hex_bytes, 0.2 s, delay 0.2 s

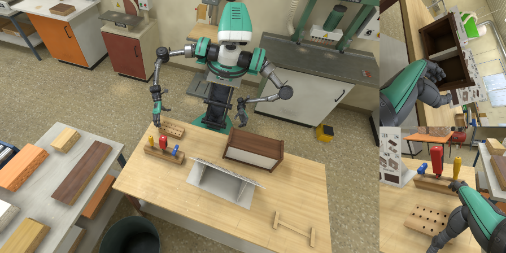R -138 1068 870, 53 82 -22, -38 -1 -93, 96, tips 16 -36 107, 21 130 107, 4 130 109, -12 130 105, -29 119 90. L 390 1088 878, -68 -17 -71, -66 -27 70, 44, tips 15 -17 124, 21 -76 125, 4 -76 125, -12 -77 121, -27 -79 109. Base. Camera 1209, 2 80 60, 100 -3 0

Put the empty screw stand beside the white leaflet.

74B7FA8FA8008008000007FF7EE7FD80082E7D58018327D08008008007FF80E7F28008008008008008008AF800800800800800800800800800800800800800800800800800800
